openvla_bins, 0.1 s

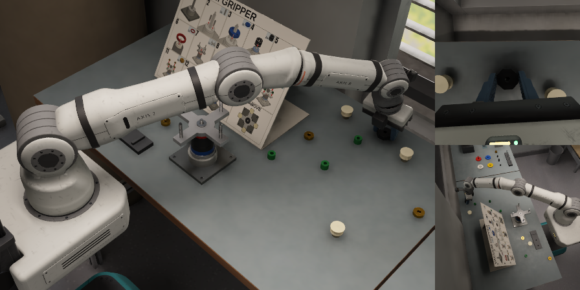R 431 -36 1504, 20 50 84, 75 47 -46, 38. Base. Camera 1068, 0 -70 -71

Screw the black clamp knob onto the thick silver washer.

127 125 125 128 127 127 57 128 128 128
